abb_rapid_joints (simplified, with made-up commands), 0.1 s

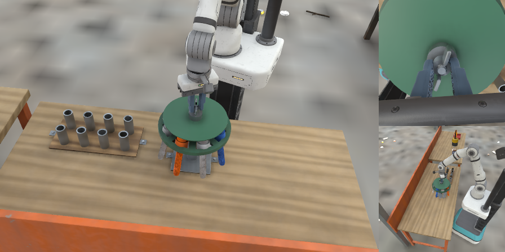R joints -9 19 117 0 44 -36, 503 71 253, 0 0 -100, 71 -71 0, 21. Torso joints 523. Base. Camera 1255 348 992, -65 -25 -72, -41 91 4
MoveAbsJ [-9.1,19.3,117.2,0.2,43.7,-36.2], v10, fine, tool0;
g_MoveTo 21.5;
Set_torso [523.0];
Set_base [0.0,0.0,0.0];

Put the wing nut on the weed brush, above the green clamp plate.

MoveAbsJ [-9.2,19.3,117.3,-0.1,43.5,-5.3], v20, fine, tool0;
g_MoveTo 12.7;
